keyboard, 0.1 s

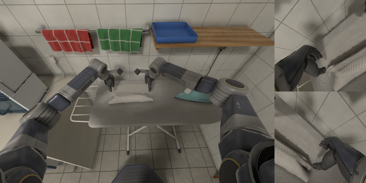R 77 561 518, 3 98 -18, -14 18 97, 71, tips 15 5 125, 21 90 125, 4 90 125, -13 90 122, -28 93 108. L -177 563 502, 0 98 -22, -1 -22 -98, 36, tips 15 -21 124, 21 -72 125, 4 -73 125, -12 -73 122, -27 -75 109. Base. Camera 1494, 0 77 64, 100 0 0

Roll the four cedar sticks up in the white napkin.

R> a1 r4 s3 i1 z5 L> a2 r4 i1
